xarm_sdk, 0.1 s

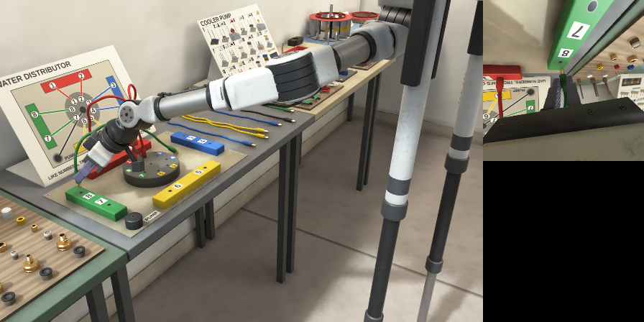R 685 640 79, 53 46 -71, -66 75 0, 12. Base. Camera -303 1047 641, 64 -61 -47, -70 -72 -2
arm.set_servo_cartesian([684.9, 640.3, 79.3, 180.0, 44.7, -138.8])
arm.set_gripper_position(94)
base.move(0.0, 0.0, 0.0)

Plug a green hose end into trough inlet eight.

arm.set_servo_cartesian([684.9, 640.3, 75.3, 180.1, 44.6, -138.7])
arm.set_gripper_position(2)
base.move(0.1, 0.0, 0.0)
